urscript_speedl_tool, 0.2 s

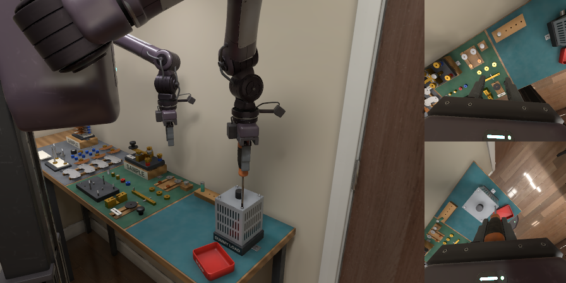R 81 353 758, 0 100 0, 12 0 -99, 29. L -161 399 1068, 0 100 0, 24 0 -97, 44. Base. Camera 647, 0 36 93, 100 1 0

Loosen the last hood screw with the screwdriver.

speedl(in_tool([-0.001, 0.001, -0.034, 0.01, 0.02, 0.15]), a=5) # right
rq_move(254) # right
speedl(in_tool([0.000, 0.000, 0.000, 0.00, 0.00, 0.00]), a=5) # left
rq_move(152) # left
set_base([0.000, 0.000, 0.00])
